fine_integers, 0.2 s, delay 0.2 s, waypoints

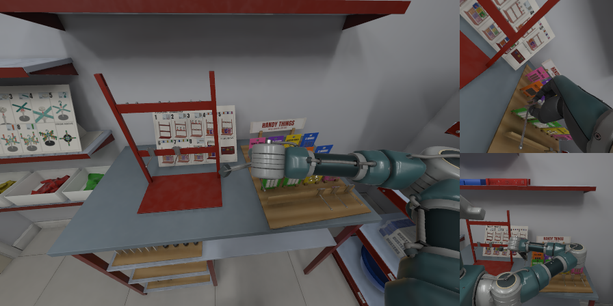R 507 -178 180, 17 -26 -95, 98 -4 18, 2, tips 15 35 124, 16 60 125, 7 45 62, -10 42 56, -22 42 51. Base. Camera 138 -18 571, 77 -12 -62, -16 -99 0
50732,-17772,17973,20596,19371,-838,237,1532,3477,12439,1600,5954,12520,663,4474,6237,-968,4234,5615,-2203,4231,5098,0,0,0

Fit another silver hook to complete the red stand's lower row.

54873,-8485,20688,20966,19187,-1091,10,1625,4588,12128,1773,4798,12129,661,4475,6226,-976,4250,5605,-2131,4070,5254,-24,25,6
